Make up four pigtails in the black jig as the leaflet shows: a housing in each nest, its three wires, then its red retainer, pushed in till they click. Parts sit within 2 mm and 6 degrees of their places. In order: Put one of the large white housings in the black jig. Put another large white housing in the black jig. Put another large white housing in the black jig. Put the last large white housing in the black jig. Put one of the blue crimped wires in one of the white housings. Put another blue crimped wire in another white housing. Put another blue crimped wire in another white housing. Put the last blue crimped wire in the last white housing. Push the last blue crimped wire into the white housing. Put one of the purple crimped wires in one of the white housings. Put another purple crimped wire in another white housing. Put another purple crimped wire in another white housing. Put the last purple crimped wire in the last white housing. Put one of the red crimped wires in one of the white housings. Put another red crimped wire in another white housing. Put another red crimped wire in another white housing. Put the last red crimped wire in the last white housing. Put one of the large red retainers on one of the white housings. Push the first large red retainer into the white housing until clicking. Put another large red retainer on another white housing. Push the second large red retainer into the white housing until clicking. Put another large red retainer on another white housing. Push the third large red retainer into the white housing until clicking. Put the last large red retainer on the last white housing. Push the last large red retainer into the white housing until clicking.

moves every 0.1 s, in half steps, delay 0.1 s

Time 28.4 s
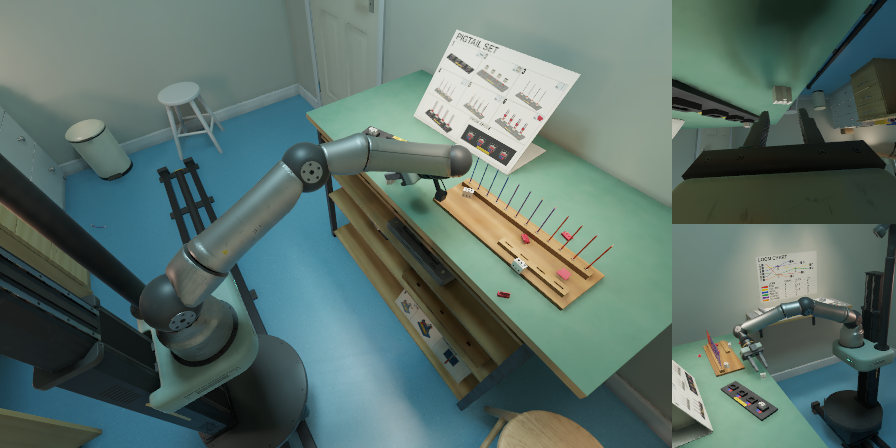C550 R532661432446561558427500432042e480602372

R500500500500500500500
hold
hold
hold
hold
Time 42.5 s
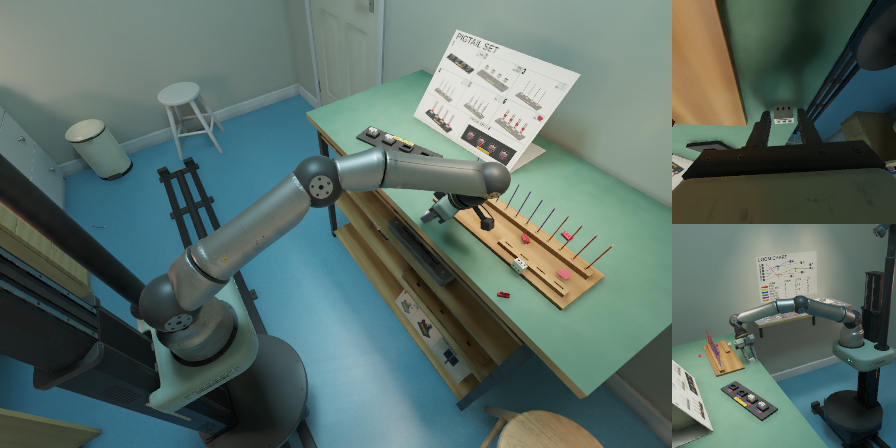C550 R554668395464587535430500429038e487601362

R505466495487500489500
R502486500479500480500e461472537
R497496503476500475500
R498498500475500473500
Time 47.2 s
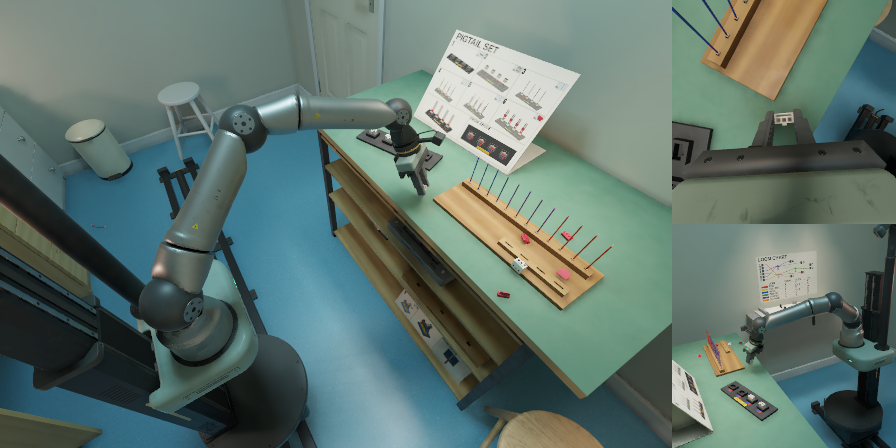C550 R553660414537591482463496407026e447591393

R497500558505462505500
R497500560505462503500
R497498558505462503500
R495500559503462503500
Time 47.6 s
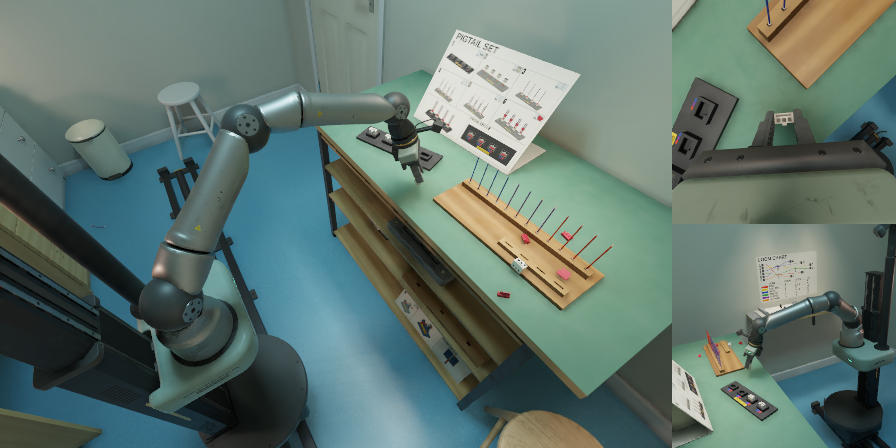C550 R552660427538593496492499400026e449590392

R497500560504462501500
R497498560504462499500
R497498558503462497500
R495500559505462497500
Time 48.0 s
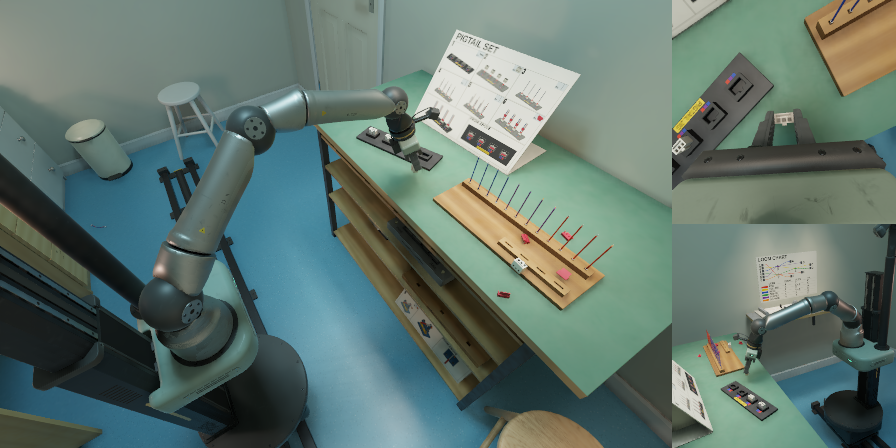C550 R551660441537592509522501402026e452591391

R497498558505464497500
R497498558505464497500
R495500561505462495500
R497498560505462493500
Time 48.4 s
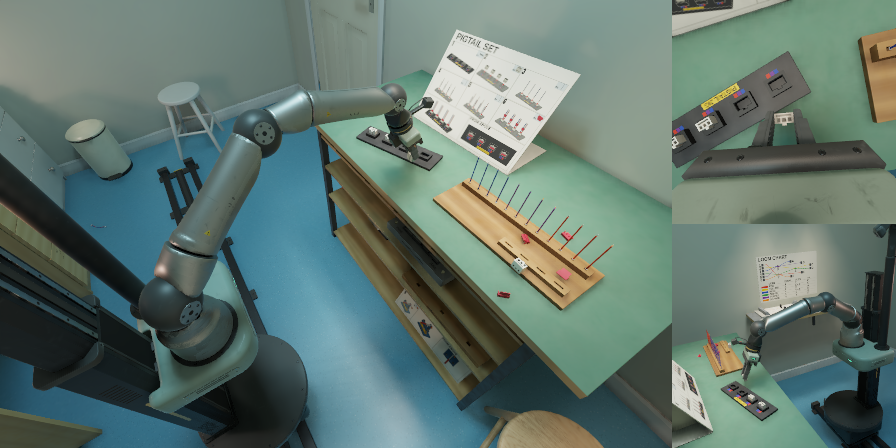C550 R550660454535591522548503412026e456593390

R495496561504464491500
R497498558504464491500
R496500556504466491500
R497508542503474493500
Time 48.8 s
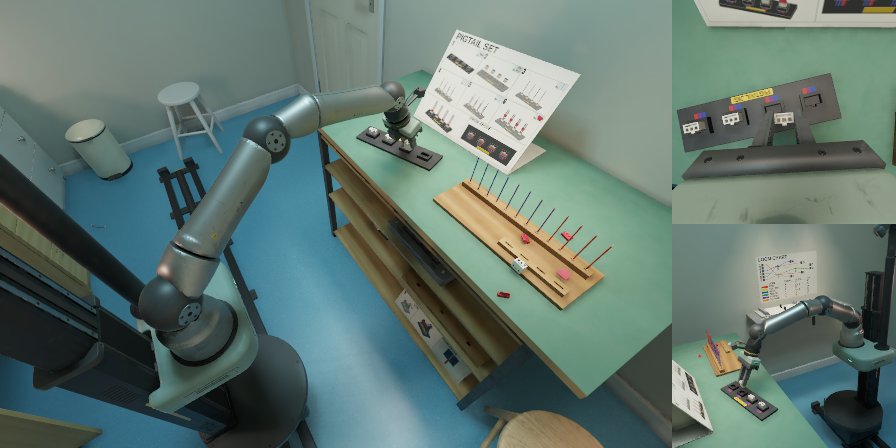C550 R550659467534588534570501429026e460598390

R496514528503484495500
R499510513502492498500
hold
hold
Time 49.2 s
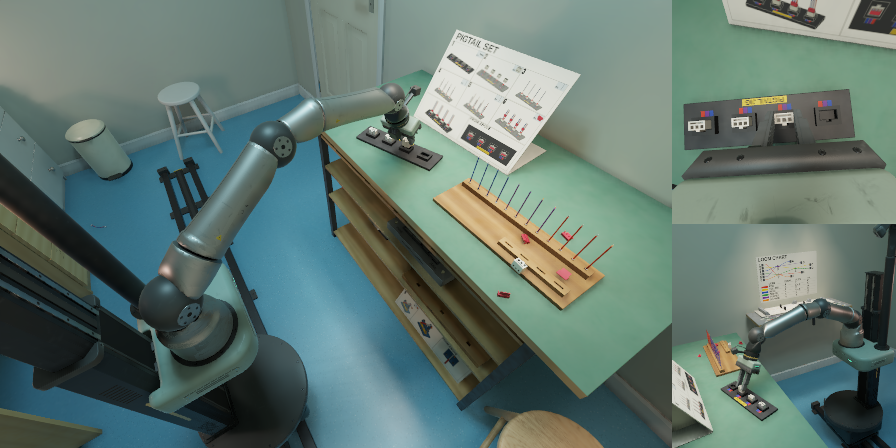C550 R549661470533587538576500435026e461600390

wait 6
R500502500
R502504500
R502508500502500500500
R500512500
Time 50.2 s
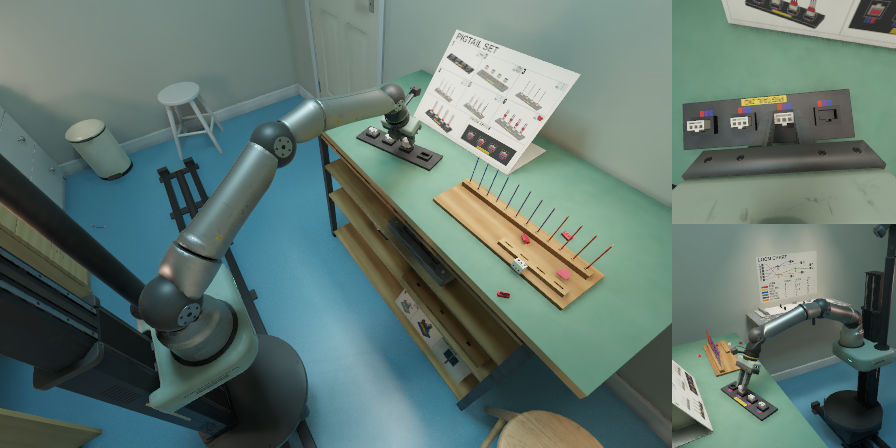C550 R549662470533587538576500435026e461600390

R500516500
R500520502
R500512500
hold
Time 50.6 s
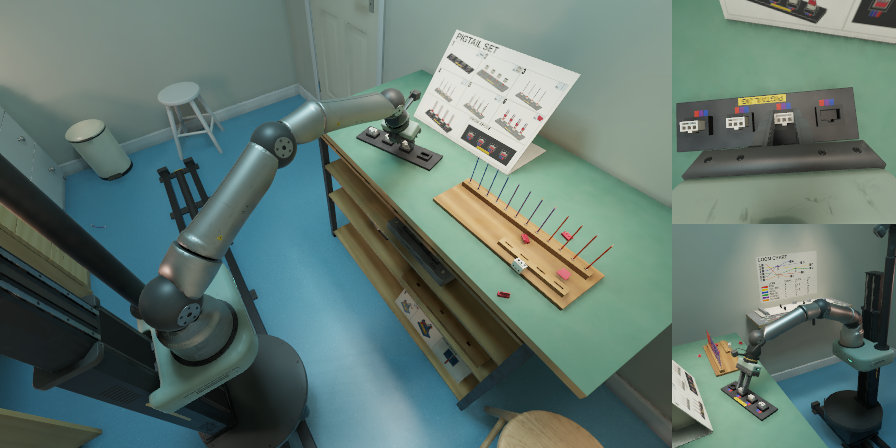C550 R549665470533586538576500435026e462600390

hold
R500502502500500500510
R500502502500500500508
hold
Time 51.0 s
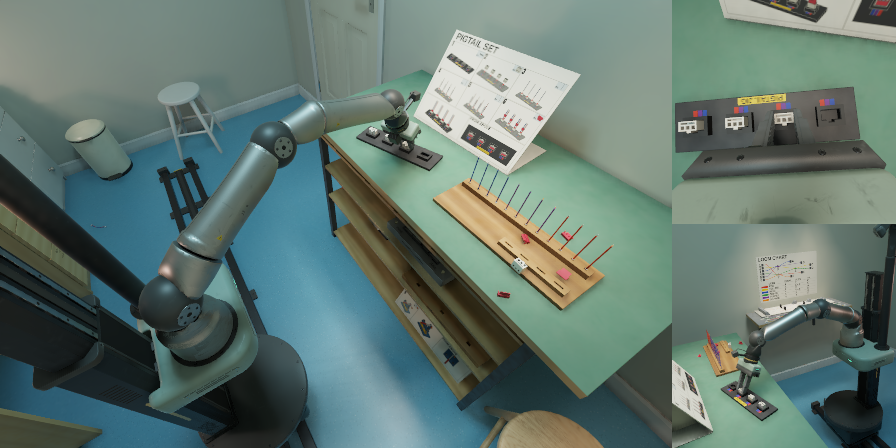C550 R549665470533586538576500435036e462600390

hold
hold
hold
hold
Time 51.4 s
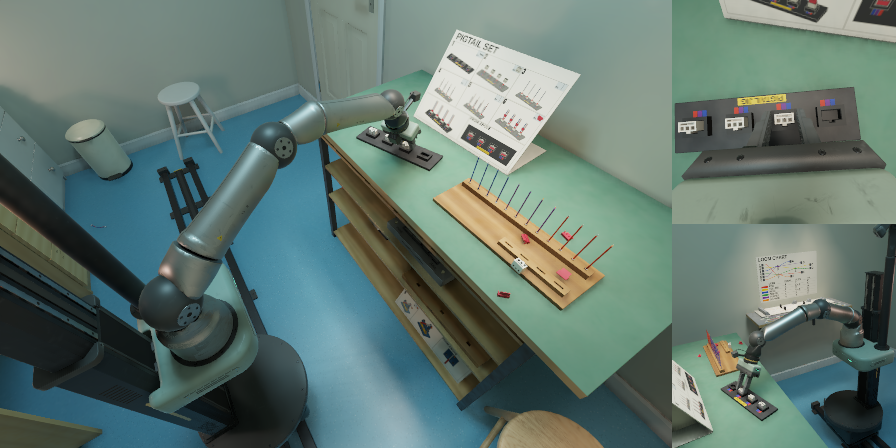C550 R549665470533586538576500435035e462600390

hold
R498480490e490488500
R500460473498502500500e486470491
R516462443497506503500
R534480414497508505504
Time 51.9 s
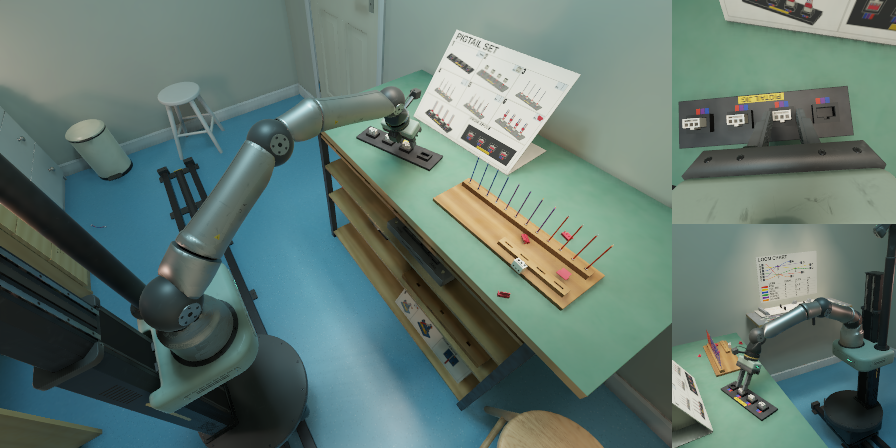C550 R550660466533587537575500434034e460595388

R541488399497508507500
R540486397495510507500
R543490398495510507500
R543492398495510505500
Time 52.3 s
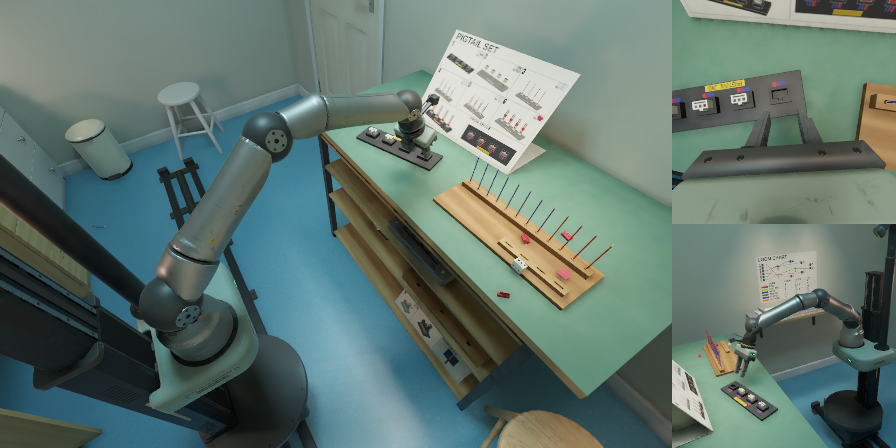C550 R558657444531589533570501428038e464587379

R543492398495510505500
R543496398495510507500e522492468
R542500396495510507500
R541502399495510505500
